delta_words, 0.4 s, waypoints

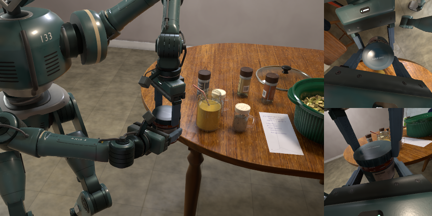R 26 571 811, 54 19 82, 84 0 -55, 80. L 28 524 813, 0 100 1, -50 -1 86, 82. Camera 674, 1 53 85, 100 -3 0

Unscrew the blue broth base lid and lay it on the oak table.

R right 0 tipaway 0 close 10 L up 8 near 1 ccw 22 close 10
